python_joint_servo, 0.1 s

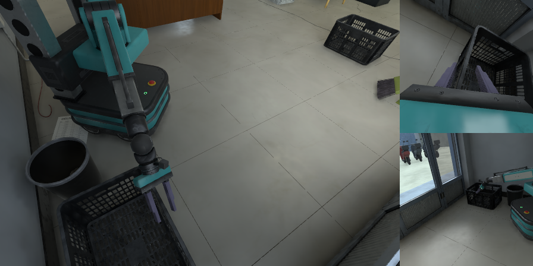R joints 54 74 135 4 -30 -28, 535 -658 275, 44 -55 -71, -56 -79 26, 60. Torso joints 126. Camera 676 -866 1032, -10 62 -78, 97 22 5
arm.servo_j([0.947, 1.293, 0.135, 0.073, -0.520, -0.481])
arm.gripper.move(0.060)
torso.move(0.126)

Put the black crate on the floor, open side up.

arm.servo_j([0.951, 1.355, 0.107, 0.072, -0.583, -0.481])
